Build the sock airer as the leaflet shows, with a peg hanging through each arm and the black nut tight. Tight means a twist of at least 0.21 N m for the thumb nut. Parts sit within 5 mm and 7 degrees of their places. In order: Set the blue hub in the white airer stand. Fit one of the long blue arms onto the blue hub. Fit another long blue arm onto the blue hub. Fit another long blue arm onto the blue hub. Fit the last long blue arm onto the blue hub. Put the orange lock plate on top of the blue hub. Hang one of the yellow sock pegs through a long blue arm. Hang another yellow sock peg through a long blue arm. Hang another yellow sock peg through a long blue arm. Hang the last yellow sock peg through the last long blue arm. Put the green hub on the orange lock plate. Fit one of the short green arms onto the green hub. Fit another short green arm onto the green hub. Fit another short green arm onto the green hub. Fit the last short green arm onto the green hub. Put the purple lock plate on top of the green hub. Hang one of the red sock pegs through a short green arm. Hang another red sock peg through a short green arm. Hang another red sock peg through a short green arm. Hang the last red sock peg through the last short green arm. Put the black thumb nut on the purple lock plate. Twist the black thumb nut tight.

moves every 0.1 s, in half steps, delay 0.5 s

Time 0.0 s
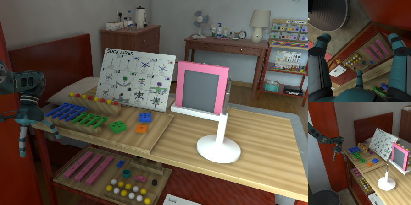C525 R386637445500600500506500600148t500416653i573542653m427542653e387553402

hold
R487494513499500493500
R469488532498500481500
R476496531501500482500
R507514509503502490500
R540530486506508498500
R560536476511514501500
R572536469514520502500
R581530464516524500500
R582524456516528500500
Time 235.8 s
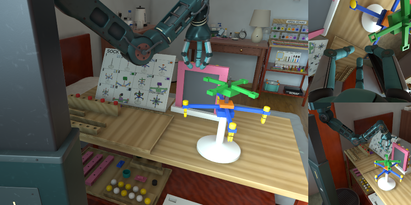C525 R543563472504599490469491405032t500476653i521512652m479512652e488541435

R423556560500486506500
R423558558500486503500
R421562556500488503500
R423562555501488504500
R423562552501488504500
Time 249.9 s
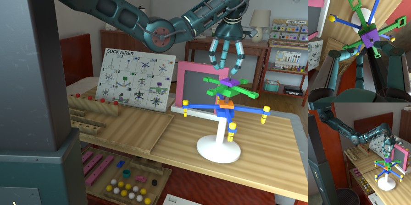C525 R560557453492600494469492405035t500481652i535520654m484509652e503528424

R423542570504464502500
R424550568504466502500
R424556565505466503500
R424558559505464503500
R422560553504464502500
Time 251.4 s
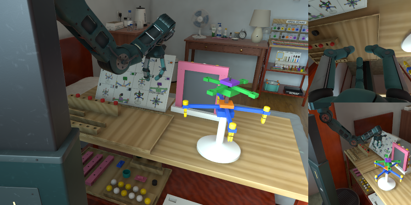C525 R496587502494600497553501415031t500476652i521512652m480512652e467552442

R396530528504462502500
R396530528504462502500
R396530528504464502500
R396530530504464502500
R396530530504464502500
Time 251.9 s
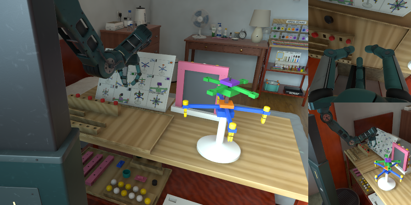C525 R469597510493600499578505438031t500476652i521512652m480512652e455557444

R396528530504464502500
R396528530503468503500
R402528531503474503500
R411526526504482502500
R428520521503488500500
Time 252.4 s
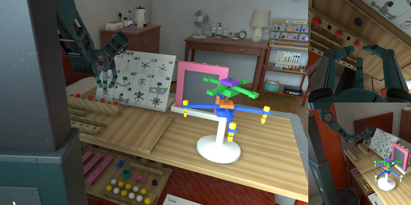C525 R441606518493600500595507468031t500476652i521512652m480512652e444556449

R445514516
R467508511501498501500
R481506506
hold
R499500501
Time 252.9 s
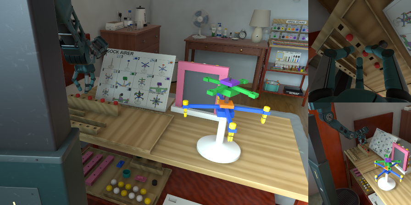C525 R414614526492600500600508495031t500476652i521512652m480512652e434550460

hold
hold
hold
R499514499t500504500i496498500m504498500
R499528499
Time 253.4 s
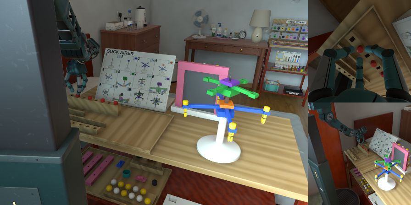C525 R405616529491600500600509498031t500476652i521512652m480512652e430546464

R500526500t500504500i496498500m504497500
R500516500t500504500i496498500m504498500
R500508500t500501500i499500500m501500500
Rt500504498i494497497m506497497
Rt500509496i488493494m512493494
R500500500t500511494i484491491m515491491
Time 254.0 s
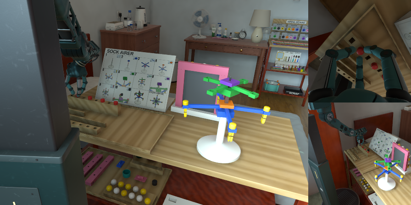C525 R405619529491600500600509498025t500479652i519511652m482510653e430545465

R499484499t500508497i486492493m512493494
R499466499t500508496i486492492m512493493
R500448500
R506436498t500509496m513493493
R530428495500502500500i486492493
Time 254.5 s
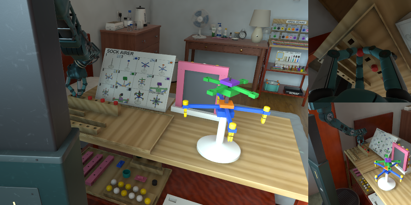C525 R405621529491600500600509498016t500484651i516509652m487507651e430544466

R562426488499506499500t500511495i484491491m515492492
R599432482497516500500i483490491m516491491
R625440475497528500500
R635444472497540497500
R636446470496548496500
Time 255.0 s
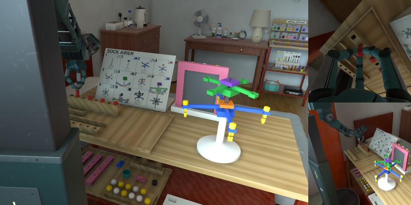C525 R406609528491600501600509498015t500485651i515509651m487507651e430547462

R636448470497550497500
R636448470497550497500
R636448470497552497500
R638448469499552496500
R635448466499550496500
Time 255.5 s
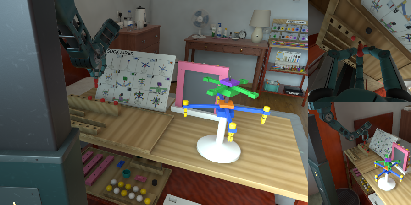C525 R435592522493600502596507474014t500485651i515508652m487507651e441552455

R634448464499550496500
R634446464500550497500
R634446462500550497500
R633448460500550497500
R632450456500550497500
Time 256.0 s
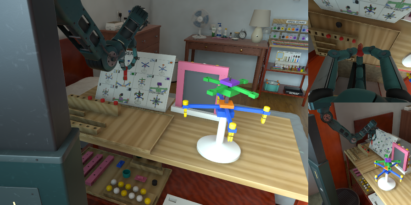C525 R472578514496600503573505432014t500485651i515508652m487507651e457552450

R631450451502550496500
R631452449503548497500
R631456443503548497500
R629460437503548497500
R626468431503548497500
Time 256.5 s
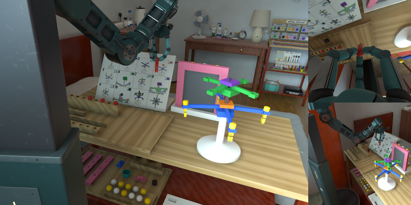C525 R508564503499600504535504406014t500485651i515508652m487507651e474545447

R625476424503548497500
R621488420503548497500
R619498417503544497500
R613508419503536497500
R602512426501524499500
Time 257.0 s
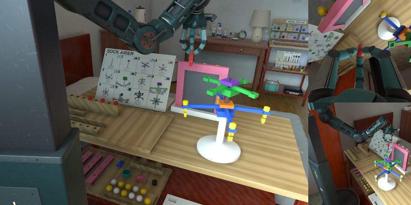C525 R544552488502600506490507401014t500485651i515508652m487507651e492534440

R577514442501514499500
R553512461500506497500
R531510478500502497500
R516504491
R506502498
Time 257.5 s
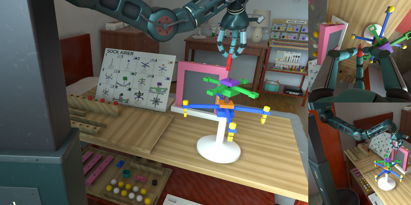C525 R573550468505600507455509411014t500485651i515508652m487507651e505521429

hold
Ri483490489m515492491
hold
hold
R497504505496498498500
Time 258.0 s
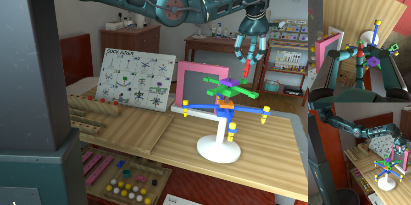C525 R587553458506600508449510415014t500485651i515508652m487507651e511510423

R495508510492498497500
R495508510493498498500
R497506505
R499510501
R500518500
